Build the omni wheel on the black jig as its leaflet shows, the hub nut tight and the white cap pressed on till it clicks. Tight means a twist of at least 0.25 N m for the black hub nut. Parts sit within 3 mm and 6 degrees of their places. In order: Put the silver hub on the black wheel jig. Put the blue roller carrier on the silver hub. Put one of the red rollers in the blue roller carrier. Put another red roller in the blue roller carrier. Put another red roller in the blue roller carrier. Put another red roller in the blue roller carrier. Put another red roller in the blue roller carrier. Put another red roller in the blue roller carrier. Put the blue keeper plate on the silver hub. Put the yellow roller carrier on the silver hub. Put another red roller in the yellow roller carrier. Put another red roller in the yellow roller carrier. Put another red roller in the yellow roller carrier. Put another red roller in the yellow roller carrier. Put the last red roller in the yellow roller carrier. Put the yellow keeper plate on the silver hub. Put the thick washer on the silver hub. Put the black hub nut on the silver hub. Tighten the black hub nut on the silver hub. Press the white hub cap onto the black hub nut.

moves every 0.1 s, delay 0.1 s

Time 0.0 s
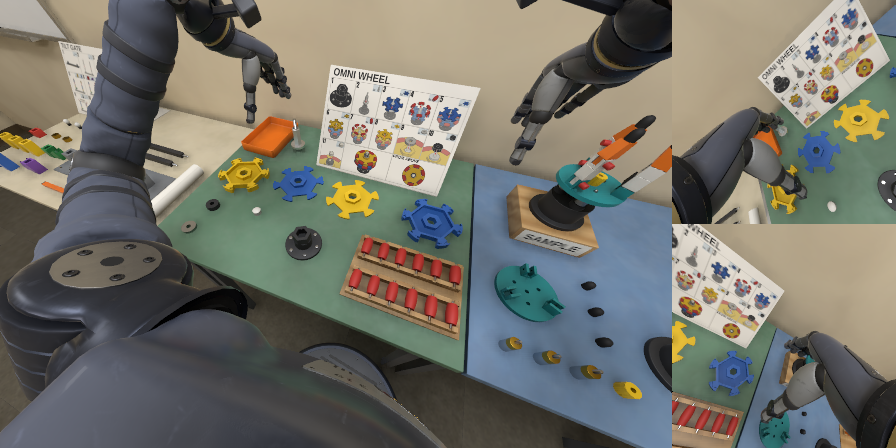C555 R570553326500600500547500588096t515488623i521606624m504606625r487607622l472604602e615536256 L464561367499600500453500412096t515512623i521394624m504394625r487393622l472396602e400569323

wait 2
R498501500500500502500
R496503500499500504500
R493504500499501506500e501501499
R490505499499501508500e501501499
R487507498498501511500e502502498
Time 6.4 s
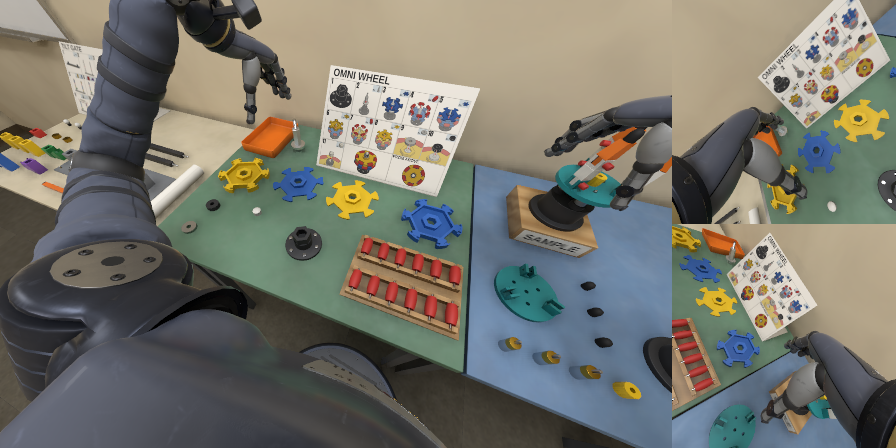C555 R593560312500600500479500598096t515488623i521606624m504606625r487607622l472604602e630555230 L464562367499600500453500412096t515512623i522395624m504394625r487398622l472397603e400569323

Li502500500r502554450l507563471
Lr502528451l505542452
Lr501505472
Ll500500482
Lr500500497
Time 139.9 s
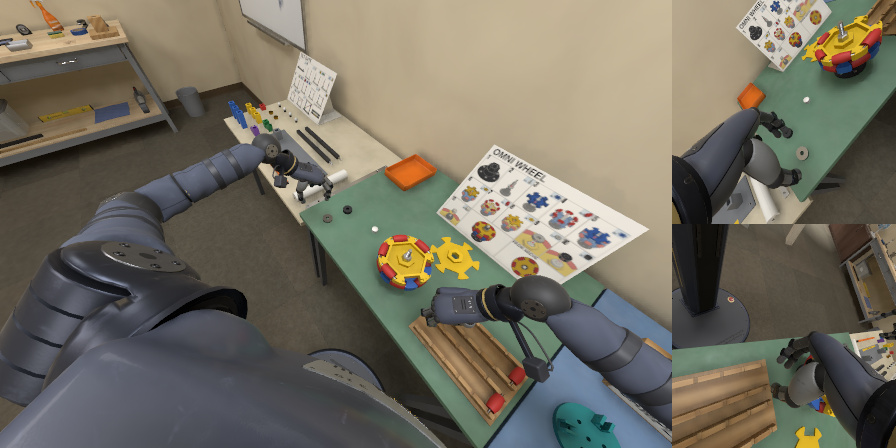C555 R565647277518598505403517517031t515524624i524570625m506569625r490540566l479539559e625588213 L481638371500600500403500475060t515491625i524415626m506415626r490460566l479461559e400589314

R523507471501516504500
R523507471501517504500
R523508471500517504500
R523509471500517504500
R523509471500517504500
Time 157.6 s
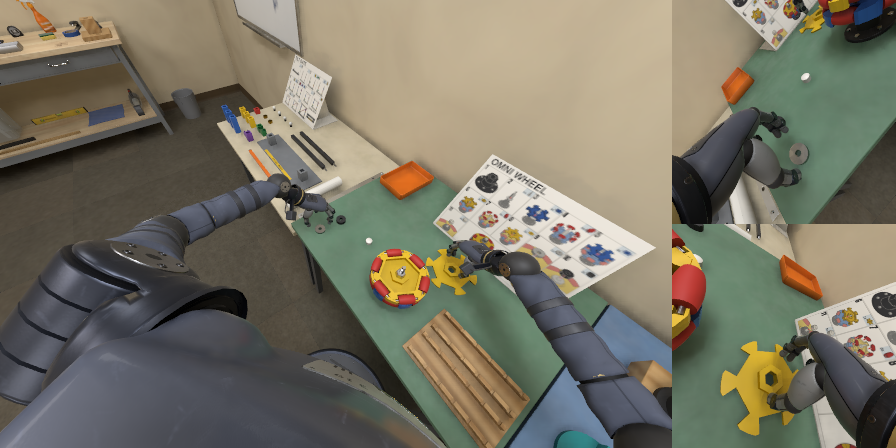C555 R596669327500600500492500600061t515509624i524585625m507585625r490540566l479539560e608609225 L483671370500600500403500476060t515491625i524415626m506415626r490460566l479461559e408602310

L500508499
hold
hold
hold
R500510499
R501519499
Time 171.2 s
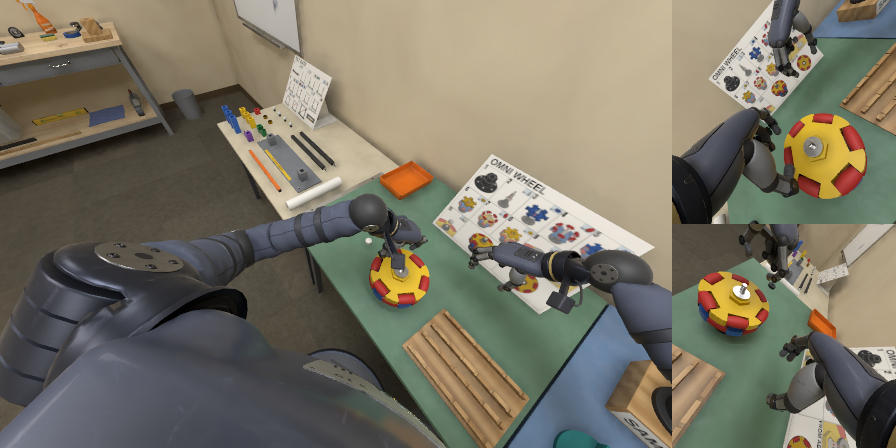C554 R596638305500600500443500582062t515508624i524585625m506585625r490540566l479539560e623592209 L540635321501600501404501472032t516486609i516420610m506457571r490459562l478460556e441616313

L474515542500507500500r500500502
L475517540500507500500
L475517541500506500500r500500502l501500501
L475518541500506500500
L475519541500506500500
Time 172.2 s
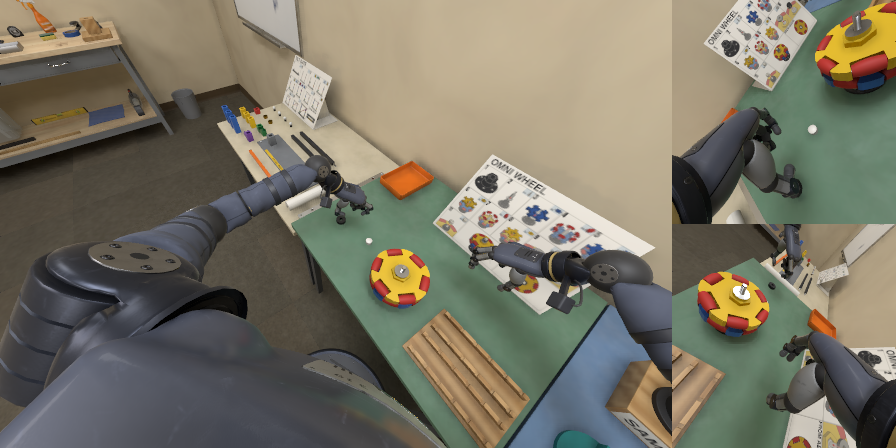C555 R596638305500600500443500582062t515508624i524585625m506585625r490540566l479539560e624592208 L512654367501600500400501496033t516486609i516420610m506456574r490459566l479461560e426605320

L482526529501506501500
L487526520501505501500
L493523510
L498517503
L500509500
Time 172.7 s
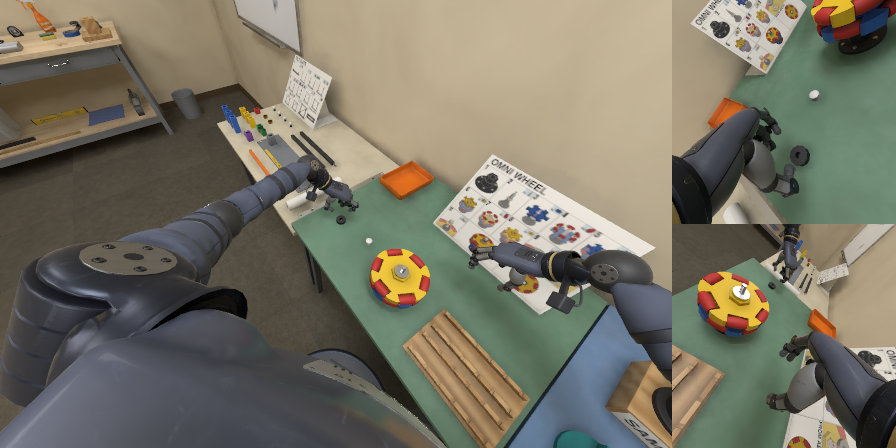C555 R596638305500600500443500582062t515508624i524585625m506585625r490540566l479539560e624592208 L503668380500600499400500505033t516486609i516420610m506456574r490459566l479461560e434605322

hold
hold
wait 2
Lt500501504i500497505m500500504
Lt503508511i501489512m499495522
Lt501517514i504480514m498472544
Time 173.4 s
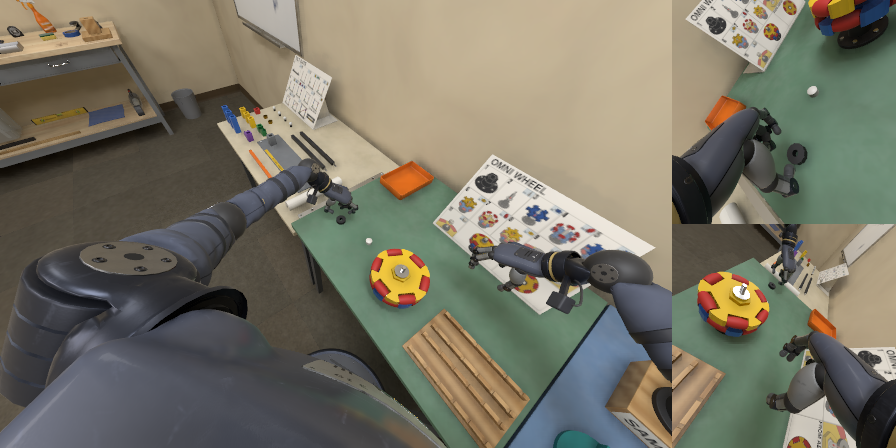C555 R596638305500600500443500582062t515508624i524585625m506585625r490540566l479539560e624592208 L503670381500600500400500505033t516487609i516419611m506456575r490459566l479461560e435605322

Lt498522510i505479508m499449544
Lt499517504i505490503m499448527
Lt500510500i505498501m502462508
Lt500504500i503498500m502482501
Lm502492500
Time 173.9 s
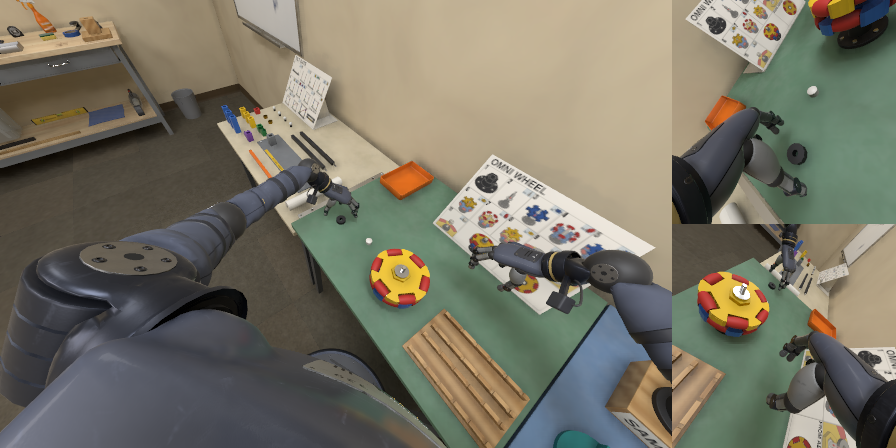C555 R596638305500600500443500582062t515508624i524585625m506585625r490540566l479539560e624592208 L503670381500600500400500505096t516511623i522396625m505402625r490459566l479461560e435605322

hold
L500501500t499496501i500506501m500504500
L500502500t499488501i500511501m500512500
L500503500t500484501i500513501
Li500511500m500511500
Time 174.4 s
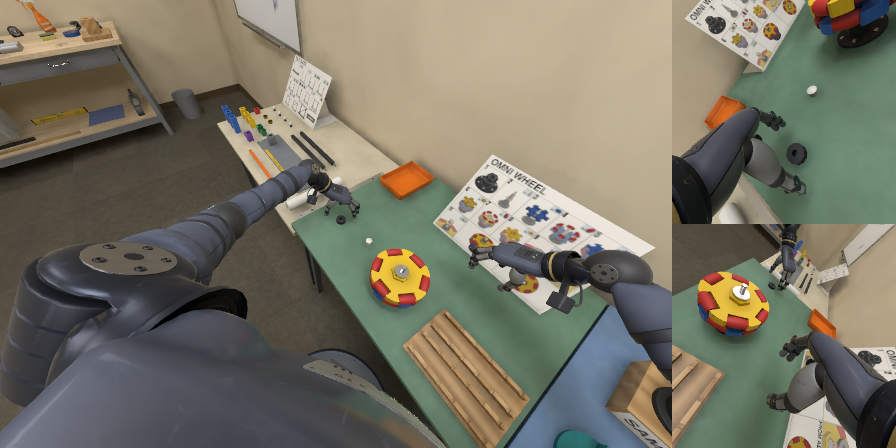C555 R596638305500600500443500582062t515508624i524585625m506585625r490540566l479539560e624592208 L503671381500600500400500505087t515505624i523403626m506402626r490459566l479461560e436606322

Lt500489500i500511500m500512500
Li500511500m500512500
Lt500493500i500509500m500511500
Lt500495500i500504500m500505500
L500502500t500496500i500502500m500503500
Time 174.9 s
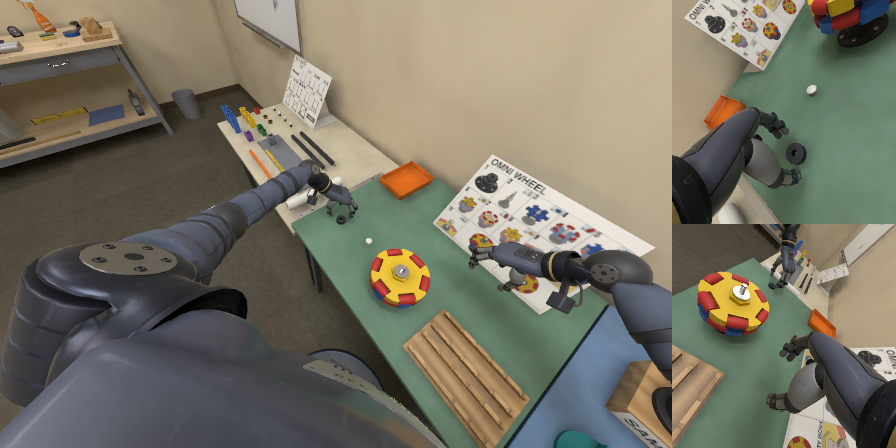C555 R596638305500600500443500582062t515508624i524585625m506585625r490540566l479540560e624592208 L503671381500600500400500505055t515490624i523419626m506419626r490459566l479461560e436606322

L499509500500501500500t500499500
L499515500t500495500i500504500m500504499r500500499l500499499
L500516500500501500500t500499500i500501500m500501500l501500500
L500514500t500494499i500503499m500504499r500500498l500500499
L500509500t500494500i500507500m500507500r500501500l500500501
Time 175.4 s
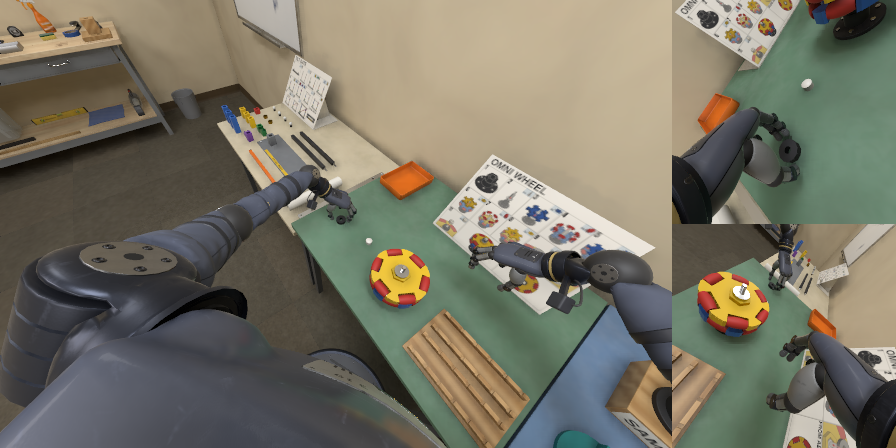C555 R596638305500600500443500582062t515508624i524585625m506585625r490540566l479539560e624592208 L503677381500600500400500507048t515485624i523422626m506422625r490459566l479461559e439607322

L500504500t500489500i500512500m500512500
Lt500490500i500511500m500511500r500500501
Lt500499500i500501500m500501500
Lt500495499i500500499m500501499r500500499l501500499
L500498500t501489498i500502499m500503498r500500497l501500497
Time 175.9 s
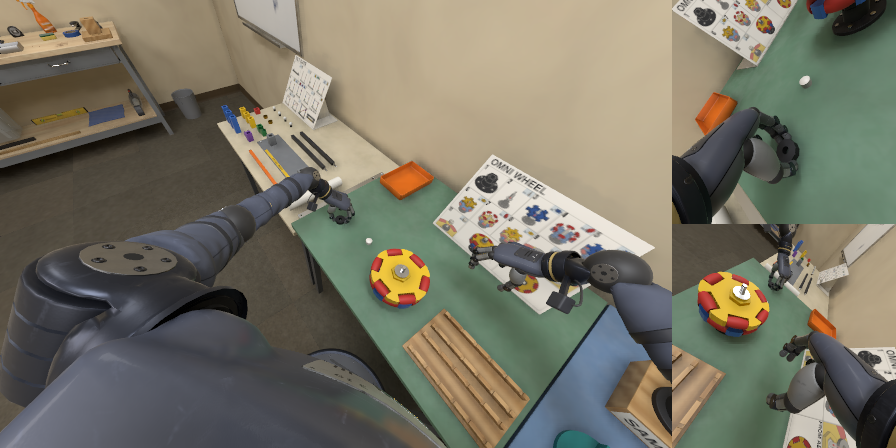C555 R596638305500600500443500582062t515508624i524585625m506585625r490540566l479539560e624592208 L503679381500600500400500507033t515479625i524431626m506430626r490460566l478461560e441607322

L501487498t501488498i500504499m500505498
L503475495t501488498i499507499m500507498r500500497l501500497
L510469484500499500500m500508498r500500497l501500497
L517468471500498500500t500492498i499505499m500506498
L521469464500498500500t500491498r500500497l500500498e477498494
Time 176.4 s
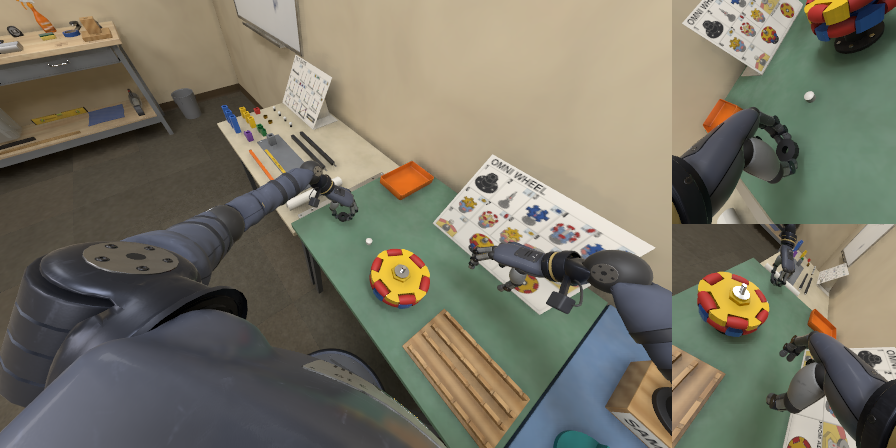C555 R596638305500600500443500582062t515508624i524585625m506585625r490540566l479539560e624592208 L506668376500600500400500506030t515476624i523432625m507431625r490460561l479461555e434607321

L522471462499498500500t500489498r500500497l500500498
L523473462499497500500t501487497i500505499m499506498l500500498
L524474461r500499498l500499498
L524475461499498499500m500507498
L524476461499497499500r499499499l500499499
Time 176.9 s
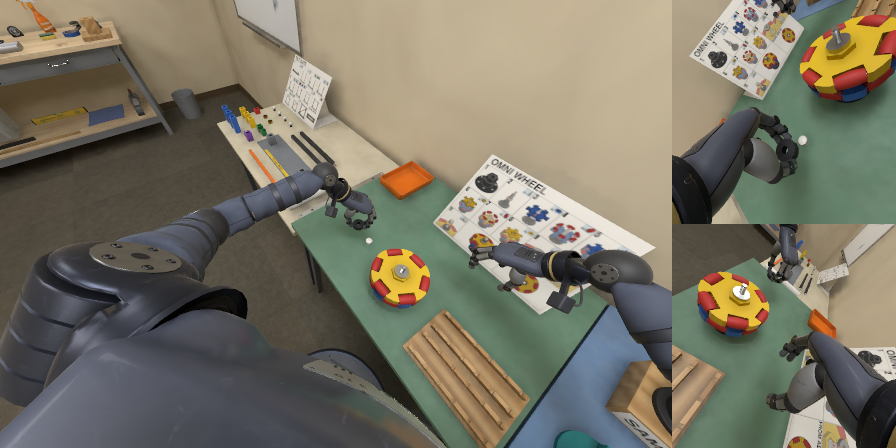C555 R596638305500600500443500582062t515508624i524585625m506585625r490540566l479539560e624592208 L519653354500600500400500501029t515476624i524432625m506431625r491460558l479460552e426606318

L524477460r499499499l500499499
L524477459500498500500
L524477460500498500500
L524478460499498500500r500498499l500499499
L525480459499498500500
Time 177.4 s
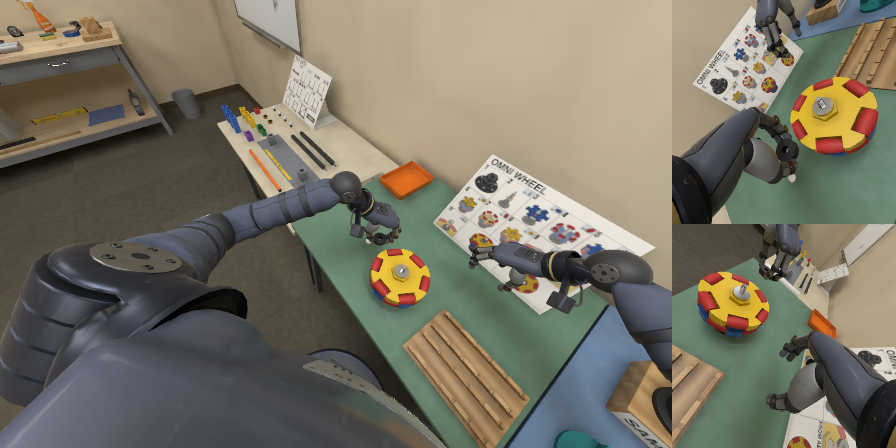C555 R596638305500600500443500582062t515508624i524585625m506585625r490540566l479540560e624592208 L532640332500600500400500497029t515476624i524432625m507431625r490459557l478459551e431609318

L524482459500498500500
L522488463500498500500
L519495469499498500500
L511505482t502490498m499506498
L503512493t502492498i499504499
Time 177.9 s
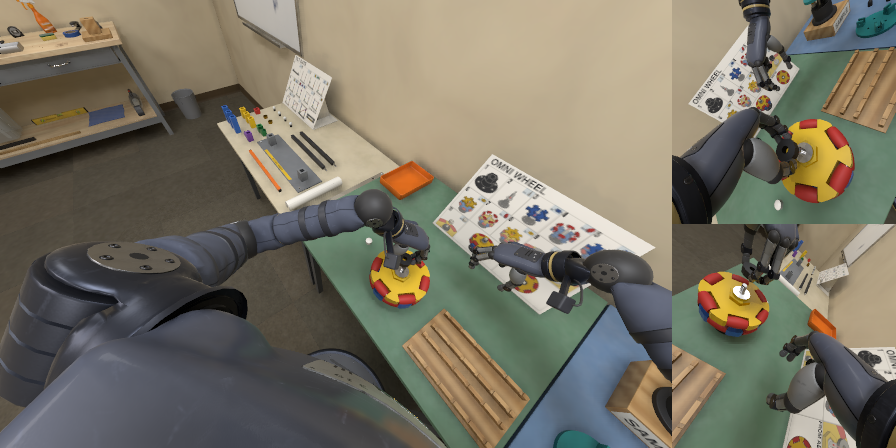C555 R596638305500600500443500582062t515508624i524585625m506585625r490540566l479539560e624592209 L544634313500600500400500493029t515476624i524432625m507431625r490457556l478458551e444614316

L499510499500500500500
Lm500505499
Lt500491498i499503499
hold
L501500500
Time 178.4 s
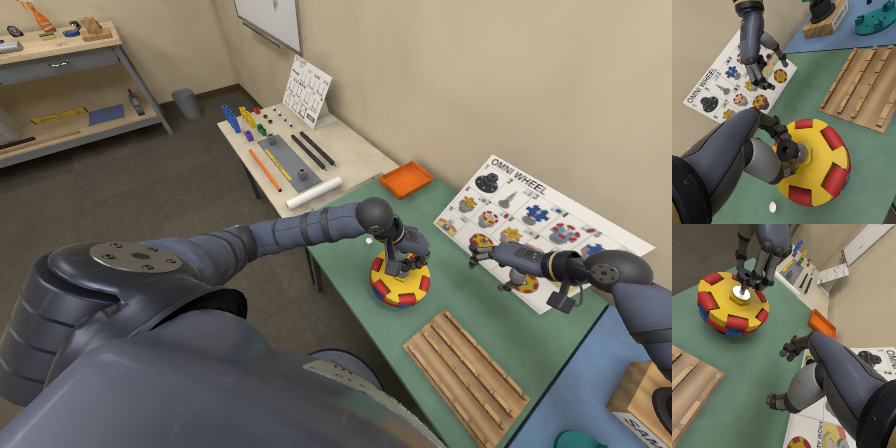C555 R596638305500600500443500582062t515508624i524585625m506585625r490540566l479539560e624592208 L544637312500600500400500493030t516477624i524432625m506431625r490457556l478458551e445615314

R500500500 L502503501501500501500
L503505501502500501500
L503507500
L501508500
L500508500
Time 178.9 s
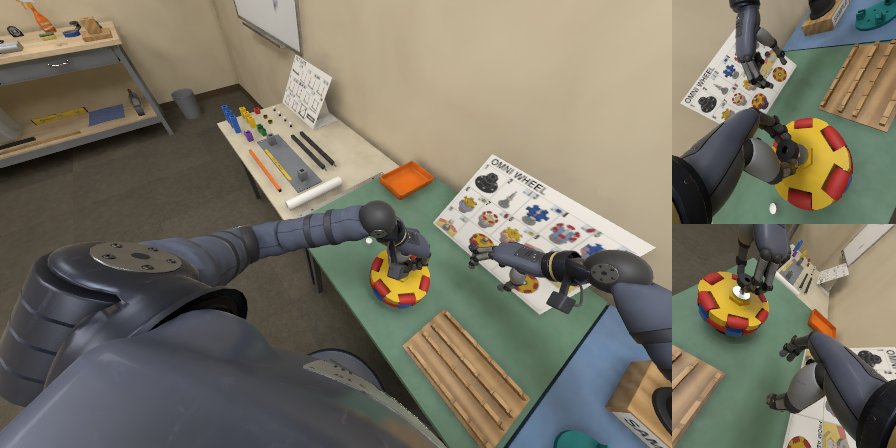C555 R596638305500600500443500582062t515508624i524585625m506585625r490540566l479540560e624592208 L545640312499600501400499493030t516477624i523432625m506431625r490457556l478458551e446616314

L499509500
L500509500
L500508500
hold
L500501501
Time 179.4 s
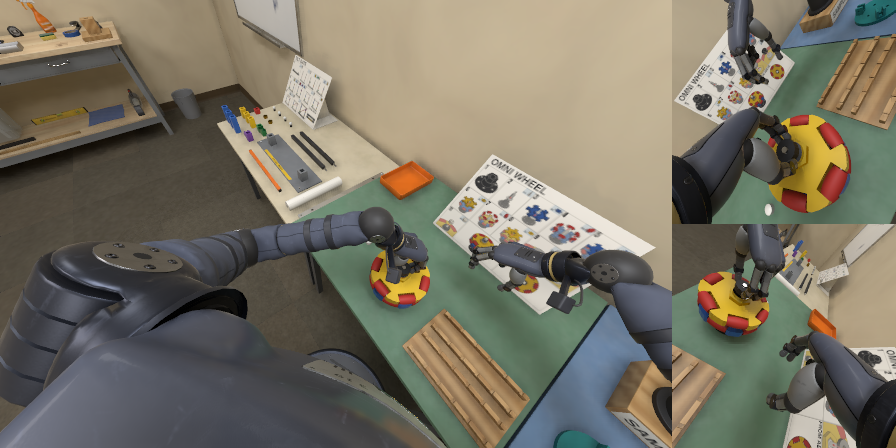C555 R596638305500600500443500582062t515508624i524585625m506585625r490540566l479539560e624592208 L545644312499600501400499493030t516477624i523432625m506431625r490457556l478458551e445617312

hold
hold
L499499501499507500500t499488498i500504499m500506498
L498499501499514499500i500505499
L498499501499519499500
L499499500500523500500i499505499
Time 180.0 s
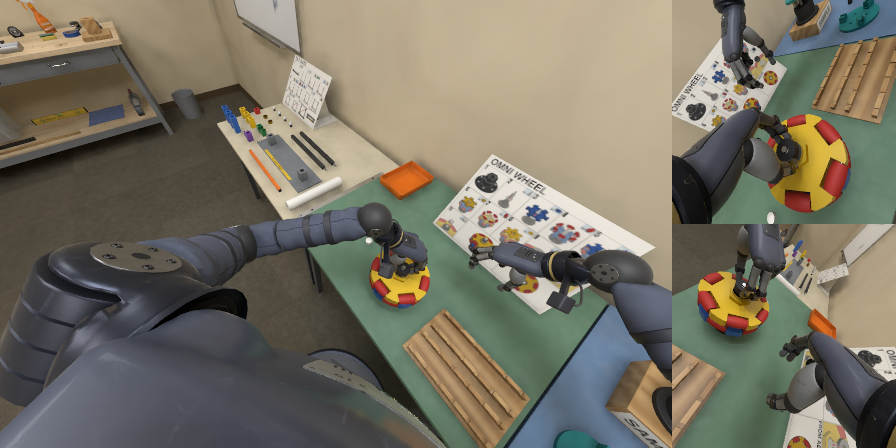C555 R596638305500600500443500582062t515508624i524585625m506585625r490540566l479539560e624592208 L544644312500600500400500507029t516476624i524432625m506431625r490457556l478458551e443615314

L500499500500532500500
L500499500500542500500
L500499500500546499500
L500499499499546499500e531487511
L501499499499547500500
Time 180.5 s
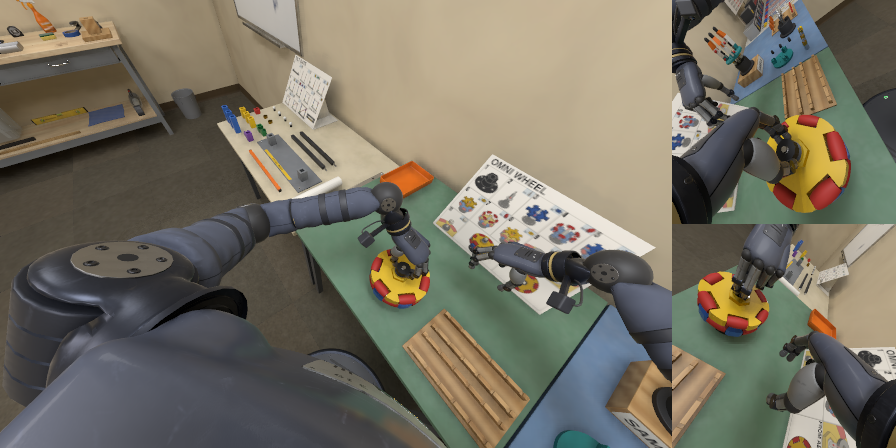C555 R596638305500600500443500582062t515508624i524585625m506585625r490540566l479539560e624592208 L544644312500600501428500570029t516476624i524432625m506431625r490457556l478458551e450607323

L501499498500547500500
L501499498500546499500
L501499497500545499500e540480505
L501499497500537500500e533478506
L501499498500525501500t499491498i500503499m500504498e522481505
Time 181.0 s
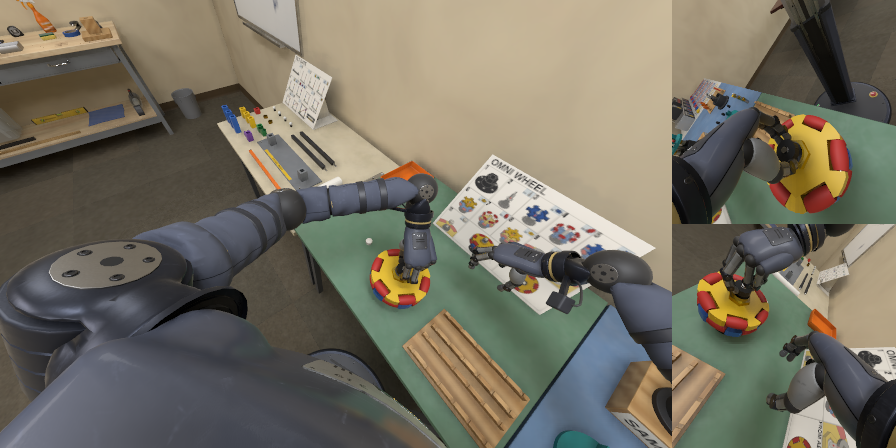C555 R596638305500600500443500582062t515508624i524585625m506585625r490540566l479539560e624592208 L544644312501600500505500600029t516477624i524433625m506432625r490457556l478458551e471599326

L500499498500503500500t500497500i500501500m500501500
L500499498499481500500t500501500i500499500m500499500
L499500499499463501500t500502500i500498500m500498500e467510503
L499500500500451501500t501502500i500496500m500496500
L499500500500446500500t501503500i500495500m500495500
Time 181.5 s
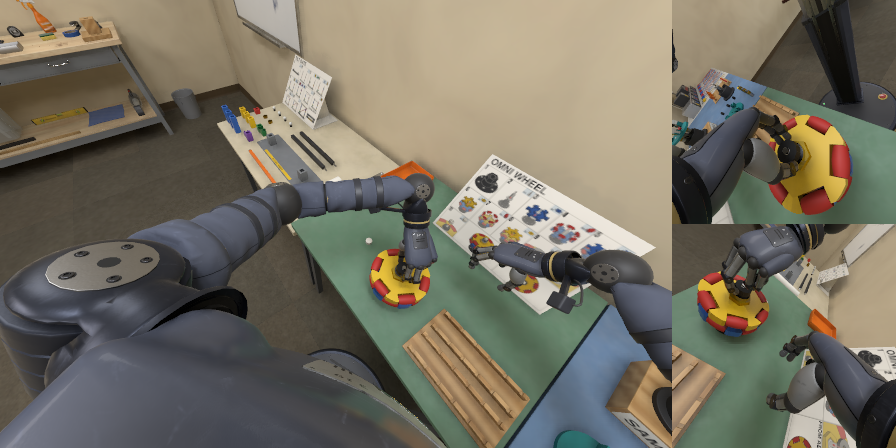C555 R596638305500600500443500582062t515508624i524585625m506585625r490540566l479539560e624591208 L544644312499600500479500598034t515480625i524431625m506430625r490457556l478458551e468596329

L499500500500445500500t500504500i500494500m500494500r500502504l500502504
L500499500500446500500m500496500r500501504l500501503
L500499500499447500500t499501499r500502507l501502506e467517485
L500500500499448500500t499500500i500499500l500500503e477526476
L499501500500448500500r500500504l500500503
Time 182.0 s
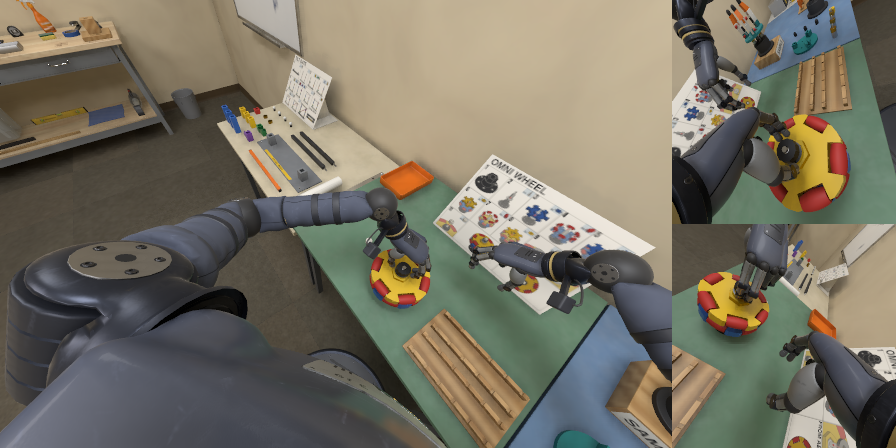C555 R596638305500600500443500582062t515508624i524585625m506585625r490540566l479539560e624592208 L544644312499600499406499533044t515483624i524425625m506424625r490459562l478460556e446604325

L500500500501447500500r500500502l500500502e498530470
L500500500501445500500t500497500i500502500m500502500r500500503l501501503
L500501500501444501500t500489500i500510500m500511500r500501502
L500500500501445501500t500495499i500501500m500502499
L500500499500454501500t500499500i500501500m500501500
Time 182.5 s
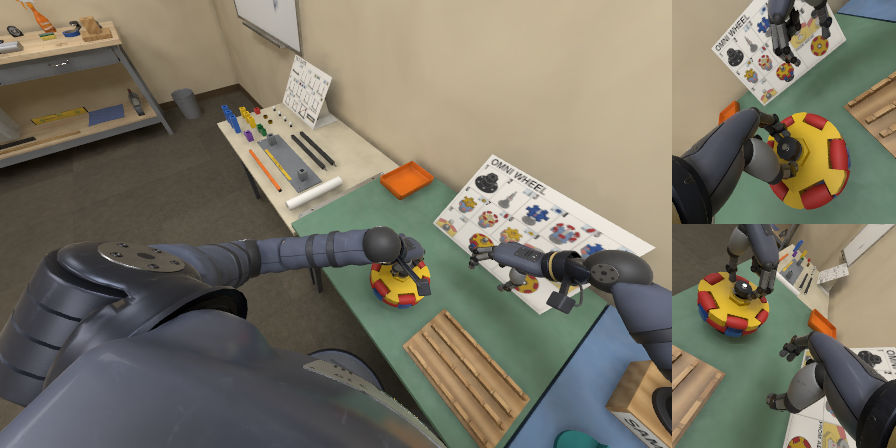C555 R596638305500600500443500582062t515508624i524585625m506585625r490540566l479540560e624592208 L545644312500600499422500437033t515477625i524429625m506429626r490460566l479461559e447621308

L499500499500466501500t500499500i499501500m500502500
L499500500501489501500t501494499i499505499m500506499r500500499l500500499
L499500500501513501500t501489498i499507499m500508498r500500497l500500497e491495511
L499500500501533500500t501489498i499507499m500507498l501500497
L500500500500545499500r500500497
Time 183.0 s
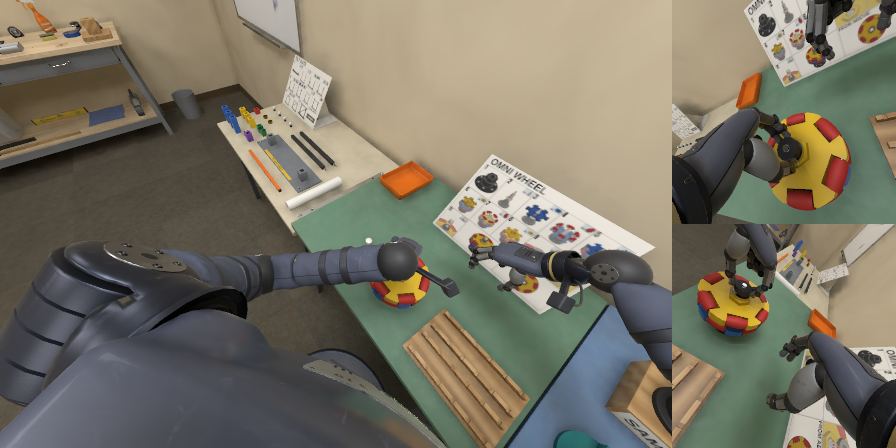C555 R596638305500600500443500582062t515508624i524585625m506585625r490540566l479539560e624592208 L544644312500600500438500422031t516475624i524429625m506430625r490460564l479461558e455625300

L500499499500551499500t499490498r500500497l501499498
L500499499500553499500l500500498
L500499499500553499500r500500497l500500498
L500499499500552499500r500500497l500500498
L500499498499552499500
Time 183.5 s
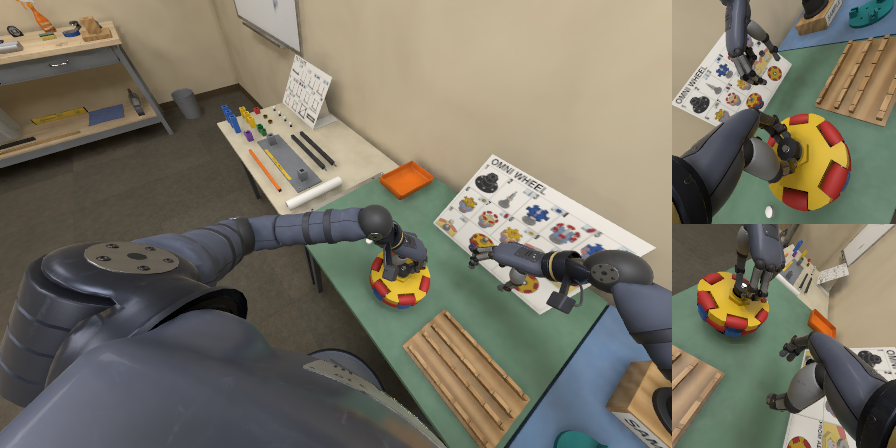C555 R596638305500600500443500582062t515508624i524585625m506585625r490540566l479540560e624592208 L544644312499600501400499506030t515475624i523429625m506430625r490460560l479460555e443612317

L500499498499552499500r500499497l500499498
L500499499500552499500
L500499499500552499500
L500500498499552499500r499499499l500499499
L500500498499551500500t501491498i500505499l500499499
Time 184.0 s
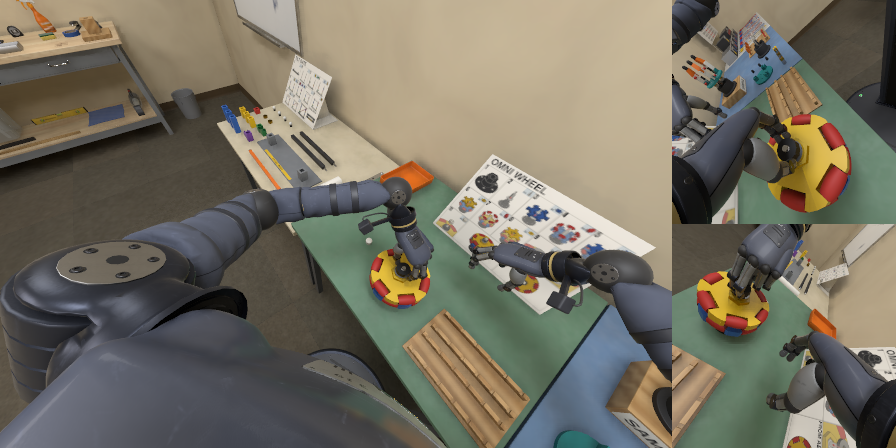C555 R596638305500600500443500582062t515508624i524585625m506585625r490540566l479540560e624592208 L544644312500600501450499587030t514475624i523429625m506430625r490459557l479459552e455601328

L500499498500543500500t501492498i500504499m500504499r500499499
L500499498500532499500t501492498
L499499498500510500500t500496500i500501500m500501500
L499500499500487500500t499499500i500499500m500499500
L499500500501467500500t499501500i500497500m500497500
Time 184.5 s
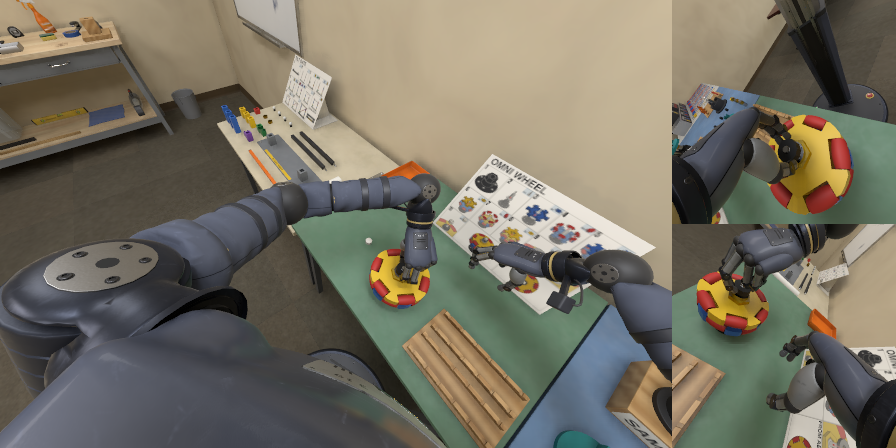C555 R596638305500600500443500582062t515508624i524585625m506585625r490540566l479539560e623591208 L544644312500600500499500600032t514478625i524430625m506431625r490458556l478458551e471596328

L499500500501454501500t500501500i500496500m500496500
L499500500500448501500t502502500i500495500m500495500r500500501
L499500500500447500500t502504500i500496500m500495500r500502503l500500502
L500500501500447499500t502503500r500501506l500501503
L500499501500447499500
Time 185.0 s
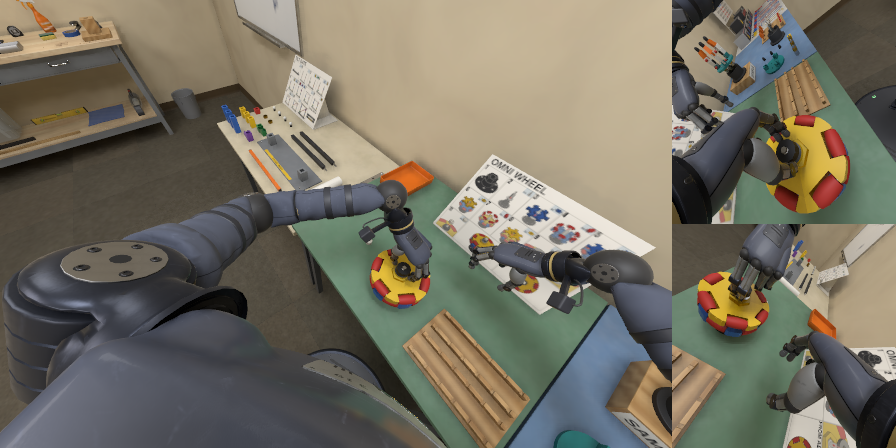C555 R596638305500600500443500582062t515508624i524585625m506585625r490540566l479539560e624592208 L544644312499600500423499563042t514482625i524425625m506424625r490460558l478459552e452602327

L500499500500447499500r500500503l501502505
L500499500500447499500r500500502l500501503
L500499500500447500500r500500502l500500503
L500499500501447500500t500496500i500502500m500503500r500500504l500500503
L501499501501447500500t500489500i500511500m500511500
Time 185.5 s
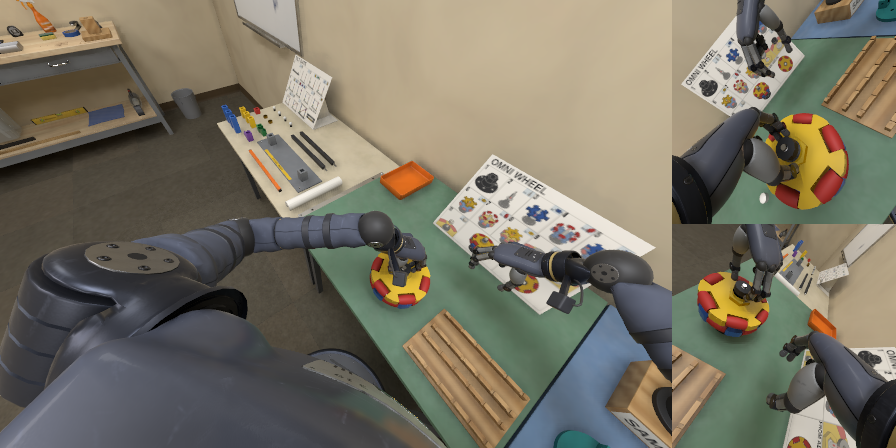C555 R596638305500600500443500582062t515508624i524585625m506585625r490540566l479540560e624592208 L544644312499600499405498470044t515483625i524424625m506423625r490460564l478460557e443613317

L501499501501448500500t500495499i500502500m500502499r500500501l501501501
L500499500501456500500t500492499i499503500m500503499r500500498l501500498
L499499500501467500500t501492498i499502499m500503498r500500497
L499499501501489500500r500500497l501500497
L499499501501513499500t501491498i500507499m500507499r500500497
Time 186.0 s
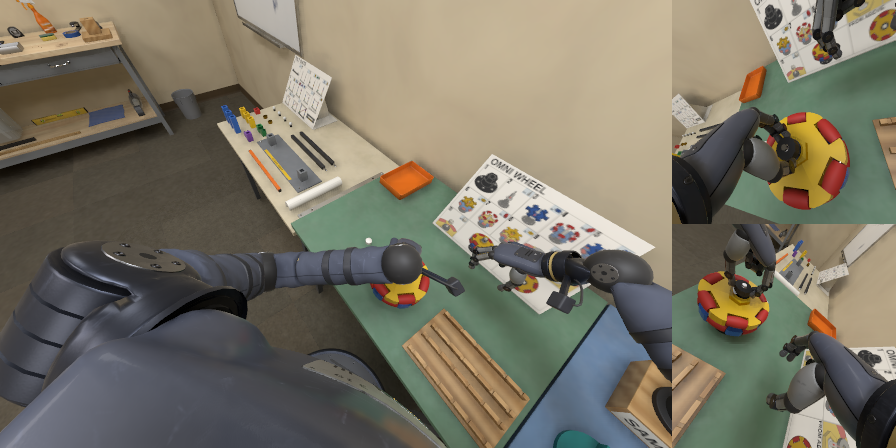C555 R596638305500600500443500582062t515508624i524585625m506585625r490540566l479540560e623592208 L544644312500600499452499413031t515474624i524428625m506428625r491460564l479461557e457625301

L500499501501532499500t501495499i500505499m500504499r500500497l500500498
L500499500501545499500t500494499m500504499r500500497l500500498
L500498500500551499500t500492498i499505499m500504499r499500497l500500498
L500498499500552499500t500491498l500499498
L501498499499552498500i499506499m500505499r500499497l500499498
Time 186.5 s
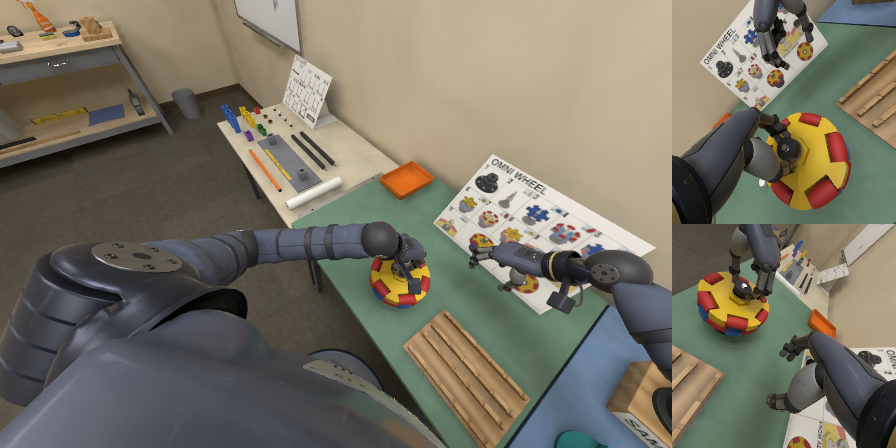C555 R596638305500600500443500582062t515508624i524585625m506585625r490540566l479539560e624592208 L544644312499600501406499467030t515474624i524428625m506429625r490460559l479461554e446617312

L501498499499552498500r500499498l500499498
L500498499499552499500t501491498l500499498
L500498499499552499500r500499499
L501498498500552499500
L501498498500552499500
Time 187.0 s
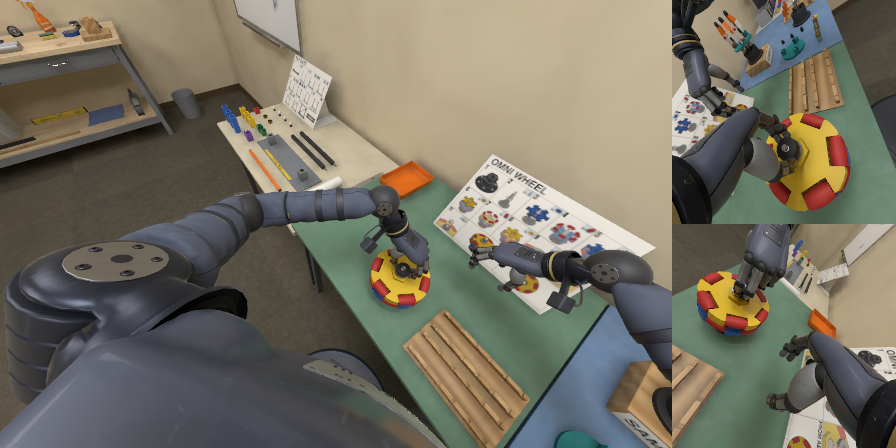C555 R596638304500600500443500582062t515508624i524585625m506585625r490540566l479539560e624592208 L544645312499600501421499561030t515474624i524429625m506429625r490459557l478459551e447602327

L500499498499552499500r499499499
L500499497499551499500
L500499497500543499500
L500499498500532500500
L499499498500518500500
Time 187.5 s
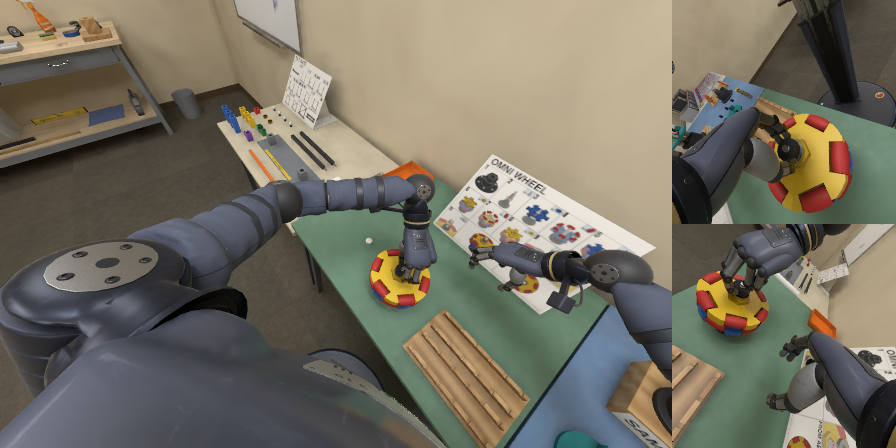C555 R596638305500600500443500582062t515508624i524585625m506585625r490540566l479539560e624591208 L544644312500600500498500600030t515475624i524430625m506430625r490458556l478459551e469595329

L499499498500507500500
hold
hold
L499499499500488500500t500490498i500503499m500502499r500499500
L500499499500475500500t500496500i500501500m500501500
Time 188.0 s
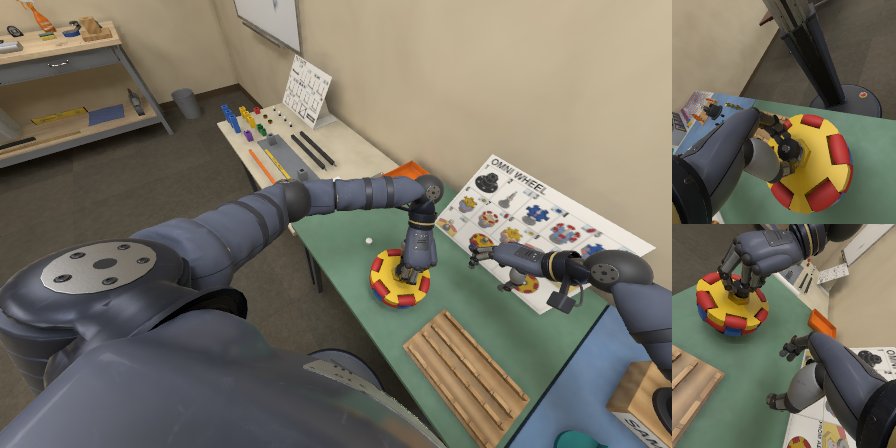C555 R596638304500600500443500582062t515508624i524585625m506585625r490540566l479539560e624592208 L544644312500600500507500600030t515475624i524430625m506430625r490458556l478459551e473594328

L499500499500463500500t501501500i500499500m500499500r500501500
L499500500500453501500t502502500i500498500m500498500r500501500
L498500500500448501500t502503500i500496500m500496500
L498500500500447500500t502503500i500495500m500495500e455509496
L499500500500448499500t501504500m500495500r500500503l500500502
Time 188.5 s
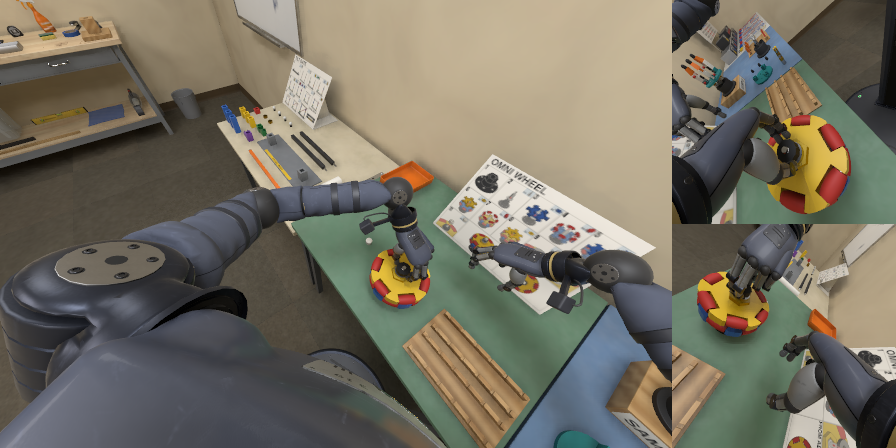C555 R596638305500600500443500582062t515508624i524585625m506585625r490540566l479539560e624592208 L544644312499600500434499575036t515479624i524427625m506428625r490458556l478459551e456600328

L500500500500449499500t500503500r500501504l500501503
L500500500500449500500t500502500l501502506
L500499500500450500500r500501506e490524478
L500499500500449499500l500500503
L500500500501448499500t500497500i500502500m500502500r500500505l500500503
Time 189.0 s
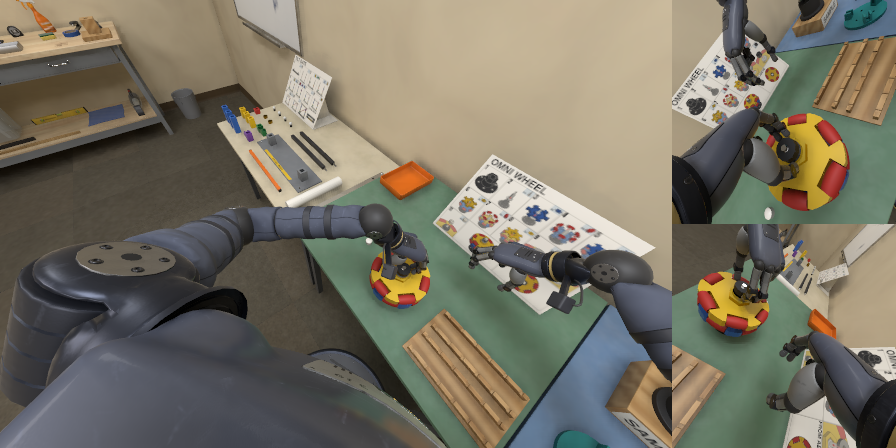C555 R596638305500600500443500582062t515508624i524585625m506585625r490540566l479540560e624592208 L544645312499600499401499489043t515482624i524424625m506424625r490460562l479461557e443608322

L500500500501447500500t500491500i500511500m500510500
L500499500501448500500t500497500i500501500m500501500
L500499500501456500500t500493499i500502500m500502500r500500498l501500499
L499500500501468501500t500491498i499502499m500502499r500500497l501500497e526512482
L499499500501490500500t501489498i499506499m500506499r500500497
